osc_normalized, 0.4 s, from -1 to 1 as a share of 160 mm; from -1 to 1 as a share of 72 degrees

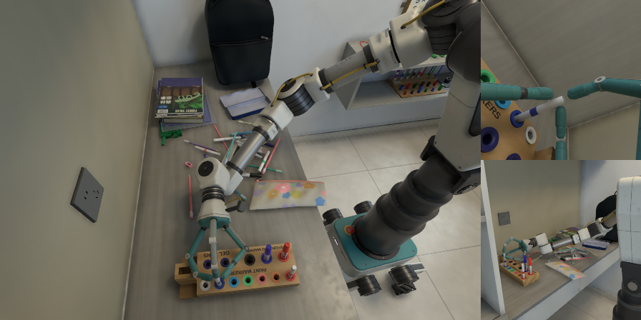R 664 135 110, 13 99 -8, 85 -7 53, 22, tips 0 -17 167, 15 8 167, -15 9 168. Base. Camera 622 250 697, -12 -60 -79, -97 23 -3

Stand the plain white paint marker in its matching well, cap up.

[-0.033, -0.236, 0.048, -0.011, -0.018, 0.000, 0.76, 0.000, 0.000, 0.000, 0.000, 0.000, 0.000, 0.000, 0.000, 0.000, 0.000, 0.000, 0.000]
